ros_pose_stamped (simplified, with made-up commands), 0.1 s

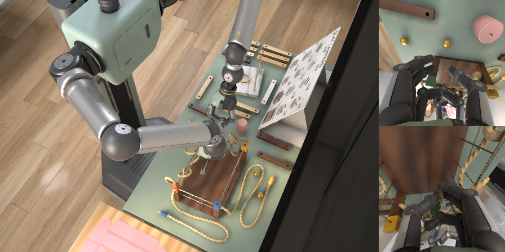R 483 -63 95, -28 27 -92, -93 -33 18, 2, tips 0 -12 145, 23 1 142, 0 8 146, -23 -21 97. L 436 58 109, -4 -33 -94, 98 18 -10, 27, tips 0 23 145, 23 -24 146, 0 -21 147, -23 22 97. Base. Camera 905 -639 1442, -35 39 -85, 81 59 -6
right_pose: {position: {x: 0.4829, y: -0.0631, z: 0.0949}, orientation: {x: -0.792, y: 0.578, z: 0.196, w: 0.029}}
right_gripper: {position: 0.0015}
right_thumb: {thumb_x: 0.0000, thumb_y: -0.0116, thumb_z: 0.1454}
right_index: {index_x: 0.0230, index_y: 0.0011, index_z: 0.1422}
right_middle: {middle_x: 0.0000, middle_y: 0.0076, middle_z: 0.1459}
right_ring: {ring_x: -0.0230, ring_y: -0.0215, ring_z: 0.0969}
left_pose: {position: {x: 0.4362, y: 0.0580, z: 0.1092}, orientation: {x: 0.624, y: 0.763, z: -0.140, w: 0.090}}
left_gripper: {position: 0.0265}
left_thumb: {thumb_x: 0.0000, thumb_y: 0.0230, thumb_z: 0.1448}
left_index: {index_x: 0.0230, index_y: -0.0243, index_z: 0.1465}
left_middle: {middle_x: 0.0000, middle_y: -0.0212, middle_z: 0.1469}
left_ring: {ring_x: -0.0230, ring_y: 0.0216, ring_z: 0.0972}
base: {forward: 0.0000, left: 0.0000, turn_left: 0.000}

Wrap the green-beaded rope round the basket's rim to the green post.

right_pose: {position: {x: 0.4919, y: -0.0570, z: 0.0858}, orientation: {x: -0.820, y: 0.542, z: 0.179, w: 0.036}}
right_gripper: {position: 0.0000}
right_thumb: {thumb_x: 0.0000, thumb_y: -0.0100, thumb_z: 0.1450}
right_index: {index_x: 0.0230, index_y: 0.0010, index_z: 0.1421}
right_middle: {middle_x: 0.0000, middle_y: 0.0043, middle_z: 0.1446}
right_ring: {ring_x: -0.0230, ring_y: -0.0215, ring_z: 0.0976}
left_pose: {position: {x: 0.4454, y: 0.0600, z: 0.1032}, orientation: {x: 0.624, y: 0.763, z: -0.141, w: 0.090}}
left_gripper: {position: 0.0266}
left_thumb: {thumb_x: 0.0000, thumb_y: 0.0237, thumb_z: 0.1451}
left_index: {index_x: 0.0230, index_y: -0.0242, index_z: 0.1464}
left_middle: {middle_x: 0.0000, middle_y: -0.0215, middle_z: 0.1470}
left_ring: {ring_x: -0.0230, ring_y: 0.0216, ring_z: 0.0983}
